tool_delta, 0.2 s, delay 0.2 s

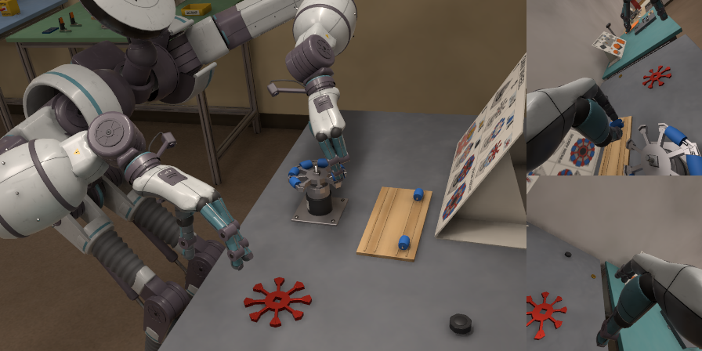R -163 613 814, 21 94 -26, 73 -32 -60, 119, tips 21 -14 152, 30 130 154, 6 130 155. L 75 665 1125, 19 97 -16, -10 18 98, 6, tips 21 -37 153, 24 -73 155, 9 -55 79. Camera 815, -6 50 86, 99 13 0

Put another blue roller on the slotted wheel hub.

R500500500t500500500m500500500 L536514484489497532494t501491498i501509497m500500500
